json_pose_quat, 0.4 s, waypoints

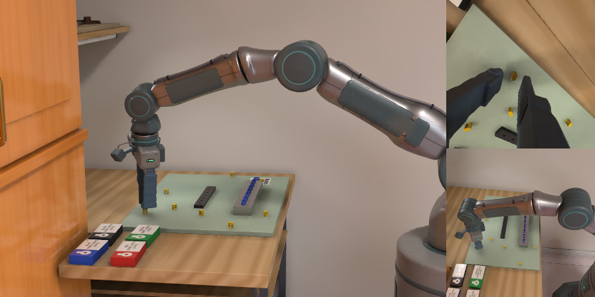R 761 117 46, 10 -12 -99, 68 -71 16, 27. Base. Camera -192 1583 536, 44 -87 -21, -89 -45 -1
{"arm": {"position": [0.761, 0.117, 0.046], "rotation": [0.076, 0.925, 0.371, 0.022], "gripper": 0.027}, "base": [0.000, 0.000, 0.000]}

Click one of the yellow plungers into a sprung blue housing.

{"arm": {"position": [0.756, 0.058, 0.068], "rotation": [0.143, 0.789, 0.597, -0.028], "gripper": 0.022}}
